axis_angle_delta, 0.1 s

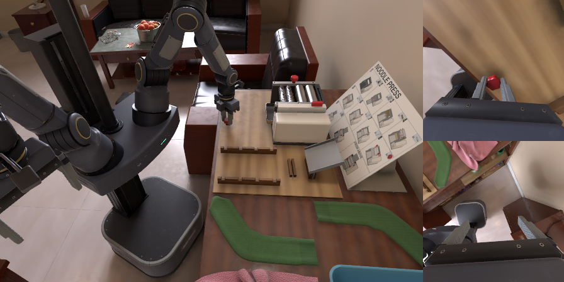R 364 -406 394, 0 0 -100, 0 -100 0, 110. L 317 327 36, 0 0 -100, 94 -34 0, 30. Base. Camera 766 -461 786, -41 59 -69, 85 52 -6

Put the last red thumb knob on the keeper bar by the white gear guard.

right position: 0.0 0.0 0.0; rotation: -0.23 -0.97 0.01 0.1
left position: 0.0 -0.1 1.6; rotation: 0.05 -0.48 -0.87 0.1; gripper: 1.7
base: 0.0 0.0 0.0
